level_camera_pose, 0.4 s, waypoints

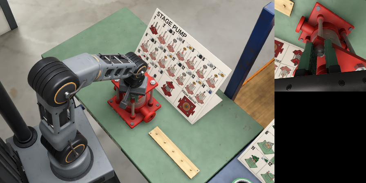R 5 1061 647, 0 100 0, -99 0 15, 18. Base. Camera 1254, 2 85 53, 100 -2 0
R501765412500600500401500515018 B500500500

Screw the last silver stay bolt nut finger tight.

R501765412499600500444499583000
